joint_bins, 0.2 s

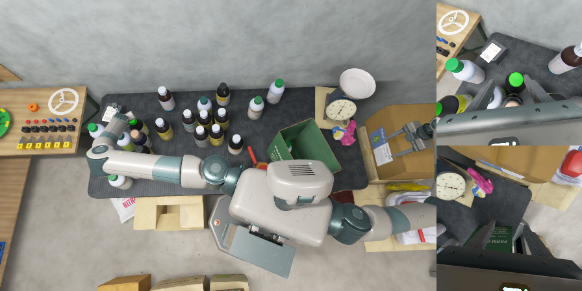R joints 58 63 -48 88 85 -104 -103, 566 -501 1157, -10 15 -98, -84 -55 0, 80. L joints 85 108 -125 84 65 -27 53, 263 911 1007, 30 42 -86, 81 -58 0, 82. Torso joints 931. Base. Camera -89 152 2279, 30 13 -95, 36 -93 -2

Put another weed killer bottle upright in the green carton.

128 128 128 128 128 128 128 159 127 115 111 117 125 144 141 163 127 128 128 128
